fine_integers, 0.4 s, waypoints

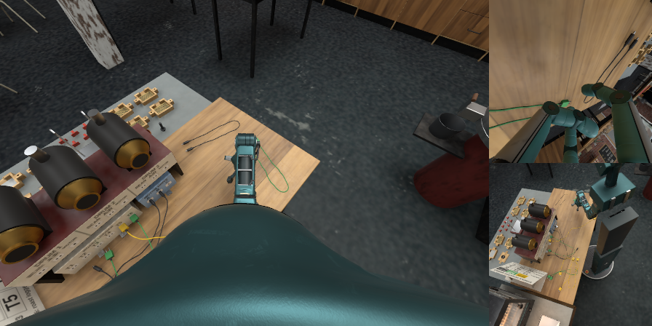R 556 4 83, 56 22 -80, 74 30 60, 41, tips 0 29 107, 25 15 152, -25 14 153. Base. Head -3 60. Camera 99 -3 852, 49 -2 -87, -5 -100 0
55566,360,8298,15006,22257,7422,4143,0,2921,10673,2527,1459,15196,-2482,1433,15274,0,0,0,-496,10519

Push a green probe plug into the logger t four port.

55421,361,8388,14992,22241,7436,4102,0,2904,10637,2512,1466,15201,-2434,1421,15293,5410,20,76,-490,10520
